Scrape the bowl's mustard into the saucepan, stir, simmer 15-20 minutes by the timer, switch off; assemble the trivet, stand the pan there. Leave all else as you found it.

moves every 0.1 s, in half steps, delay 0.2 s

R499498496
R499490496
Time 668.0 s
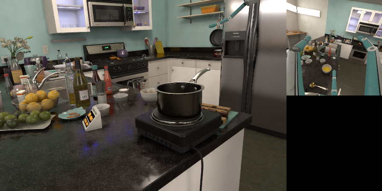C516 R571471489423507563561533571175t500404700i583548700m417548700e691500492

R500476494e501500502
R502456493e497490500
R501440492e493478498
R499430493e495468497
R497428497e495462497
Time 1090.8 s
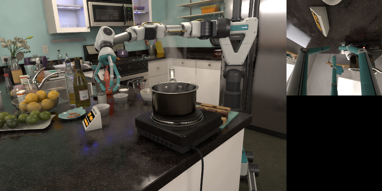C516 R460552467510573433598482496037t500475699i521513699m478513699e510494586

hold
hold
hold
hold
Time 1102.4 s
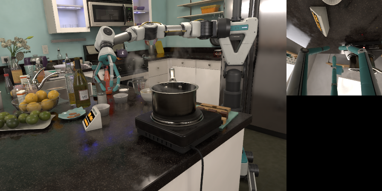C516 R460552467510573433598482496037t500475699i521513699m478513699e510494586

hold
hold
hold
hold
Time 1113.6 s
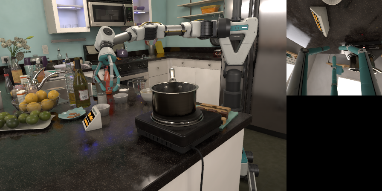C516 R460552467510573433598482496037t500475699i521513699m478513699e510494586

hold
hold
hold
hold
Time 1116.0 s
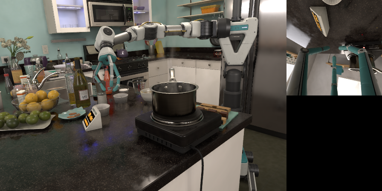C516 R460552467510573433598482496037t500475699i521513699m478513699e510494586

hold
hold
hold
hold
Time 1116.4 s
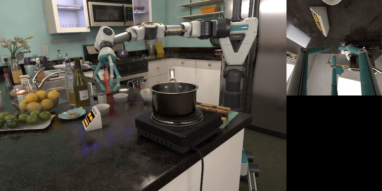C516 R460552467510573433598482496037t500475699i521513699m478513699e510494586

hold
hold
hold
hold
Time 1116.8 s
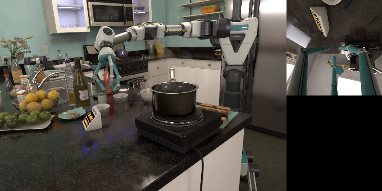C516 R460552467510573433598482496037t500475699i521513699m478513699e510494586

hold
hold
hold
hold
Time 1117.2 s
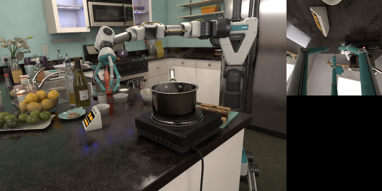C516 R460552467510573433598482496037t500475699i521513699m478513699e510494586

hold
hold
hold
hold
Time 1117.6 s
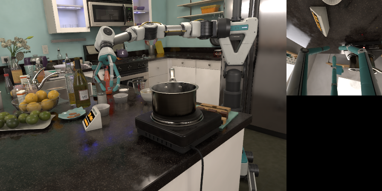C516 R460552467510573433598482496037t500475699i521513699m478513699e510494586

hold
hold
hold
hold
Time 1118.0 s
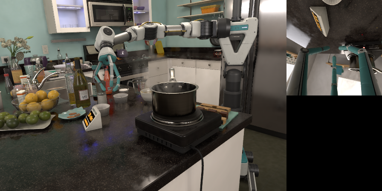C516 R460552467510573433598482496037t500475699i521513699m478513699e510494586

hold
hold
hold
hold
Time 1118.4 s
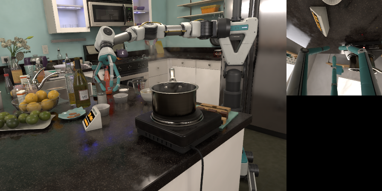C516 R460552467510573433598482496037t500475699i521513699m478513699e510494586

hold
hold
hold
hold
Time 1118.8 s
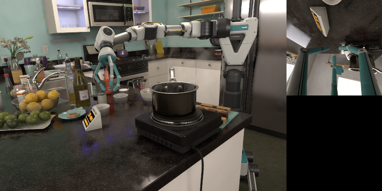C516 R460552467510573433598482496037t500475699i521513699m478513699e510494586

hold
hold
hold
hold
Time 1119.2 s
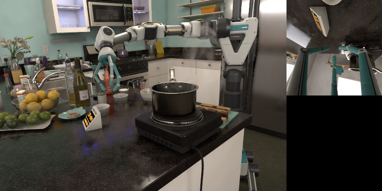C516 R460552467510573433598482496037t500475699i521513699m478513699e510494586

hold
hold
hold
hold
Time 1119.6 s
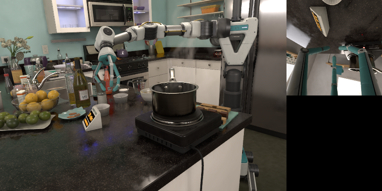C516 R460552467510573433598482496037t500475699i521513699m478513699e510494586

hold
hold
hold
hold
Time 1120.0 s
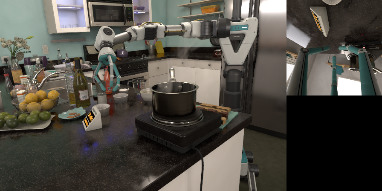C516 R460552467510573433598482496037t500475699i521513699m478513699e510494586

hold
hold
hold
hold
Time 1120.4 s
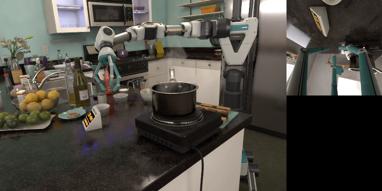C516 R460552467510573433598482496037t500475699i521513699m478513699e510494586

hold
hold
hold
hold
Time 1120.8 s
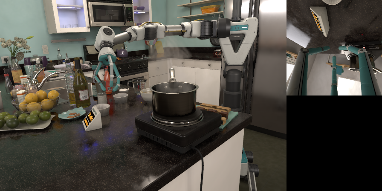C516 R460552467510573433598482496037t500475699i521513699m478513699e510494586

hold
hold
hold
hold
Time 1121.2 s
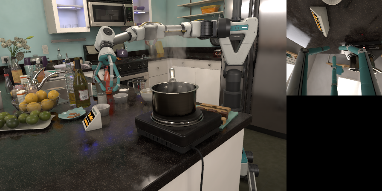C516 R460552467510573433598482496037t500475699i521513699m478513699e510494586

hold
hold
hold
hold
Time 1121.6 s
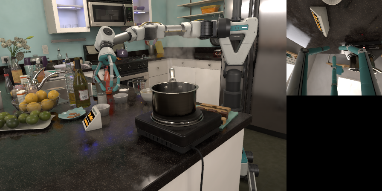C516 R460552467510573433598482496037t500475699i521513699m478513699e510494586

hold
hold
hold
hold
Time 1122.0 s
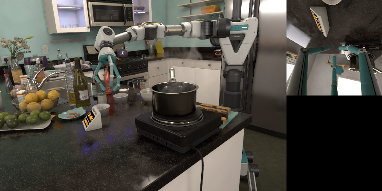C516 R460552467510573433598482496037t500475699i521513699m478513699e510494586

hold
hold
hold
hold
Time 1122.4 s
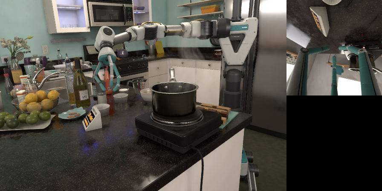C516 R460552467510573433598482496037t500475699i521513699m478513699e510494586

hold
hold
hold
hold
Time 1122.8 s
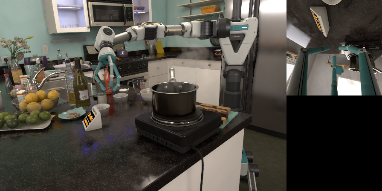C516 R460552467510573433598482496037t500475699i521513699m478513699e510494586

hold
hold
hold
hold
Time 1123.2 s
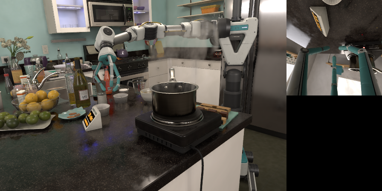C516 R460552467510573433598482496037t500475699i521513699m478513699e510494586

hold
hold
hold
hold
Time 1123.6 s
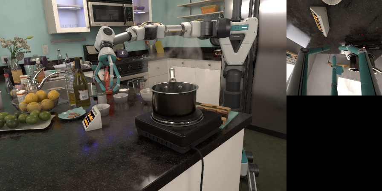C516 R460552467510573433598482496037t500475699i521513699m478513699e510494586

hold
hold
hold
hold
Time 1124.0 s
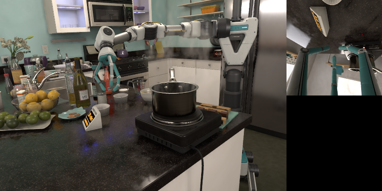C516 R460552467510573433598482496037t500475699i521513699m478513699e510494586

hold
hold
hold
hold
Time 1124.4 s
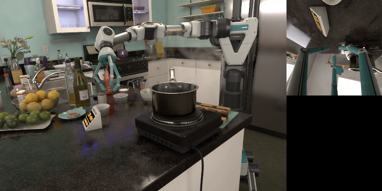C516 R460552467510573433598482496037t500475699i521513699m478513699e510494586

hold
hold
hold
hold
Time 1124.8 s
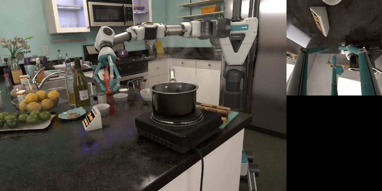C516 R460552467510573433598482496037t500475699i521513699m478513699e510494586

hold
hold
hold
hold
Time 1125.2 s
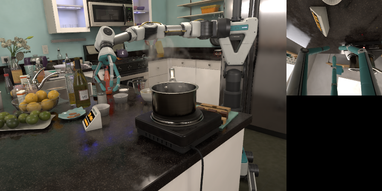C516 R460552467510573433598482496037t500475699i521513699m478513699e510494586

hold
hold
hold
hold
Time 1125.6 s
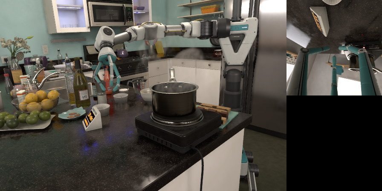C516 R460552467510573433598482496037t500475699i521513699m478513699e510494586

hold
hold
hold
hold
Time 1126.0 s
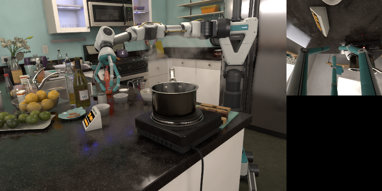C516 R460552467510573433598482496037t500475699i521513699m478513699e510494586

hold
hold
hold
hold
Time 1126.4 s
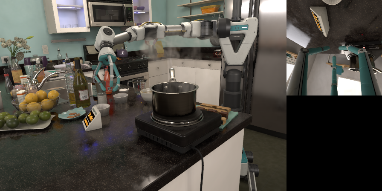C516 R460552467510573433598482496037t500475699i521513699m478513699e510494586

hold
hold
hold
hold
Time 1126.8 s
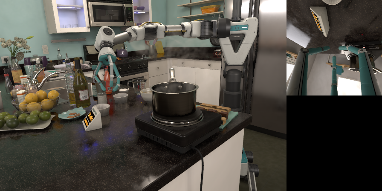C516 R460552467510573433598482496037t500475699i521513699m478513699e510494586

hold
hold
hold
hold
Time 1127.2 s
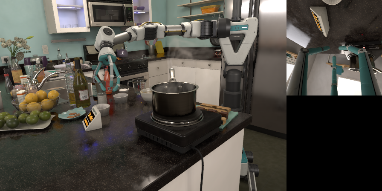C516 R460552467510573433598482496037t500475699i521513699m478513699e510494586

hold
hold
hold
hold
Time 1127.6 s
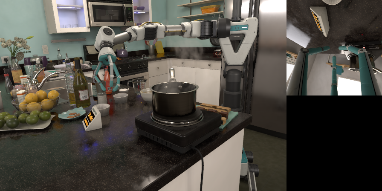C516 R460552467510573433598482496037t500475699i521513699m478513699e510494586

hold
hold
hold
hold
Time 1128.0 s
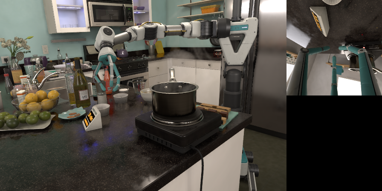C516 R460552467510573433598482496037t500475699i521513699m478513699e510494586

hold
hold
hold
hold
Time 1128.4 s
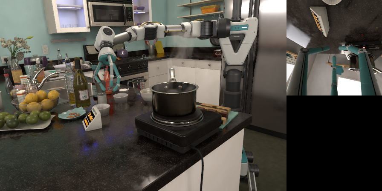C516 R460552467510573433598482496037t500475699i521513699m478513699e510494586

hold
hold
hold
hold
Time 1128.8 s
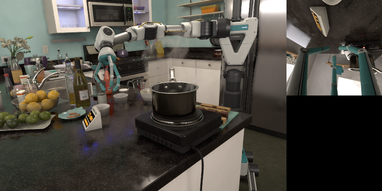C516 R460552467510573433598482496037t500475699i521513699m478513699e510494586

hold
hold
hold
hold
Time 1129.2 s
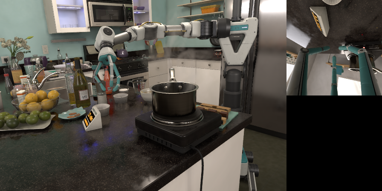C516 R460552467510573433598482496037t500475699i521513699m478513699e510494586

hold
hold
hold
hold
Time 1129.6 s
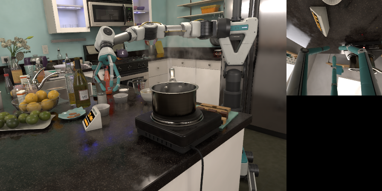C516 R460552467510573433598482496037t500475699i521513699m478513699e510494586

hold
hold
hold
hold
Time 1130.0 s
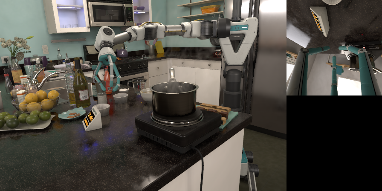C516 R460552467510573433598482496037t500475699i521513699m478513699e510494586

hold
hold
hold
hold
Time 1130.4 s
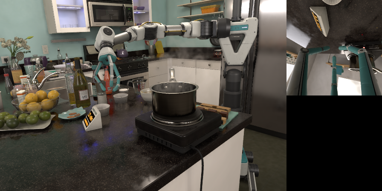C516 R460552467510573433598482496037t500475699i521513699m478513699e510494586

hold
hold
hold
hold
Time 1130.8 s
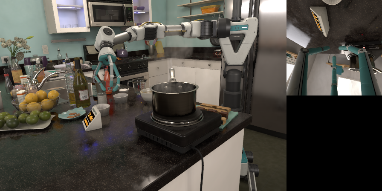C516 R460552467510573433598482496037t500475699i521513699m478513699e510494586

hold
hold
hold
hold
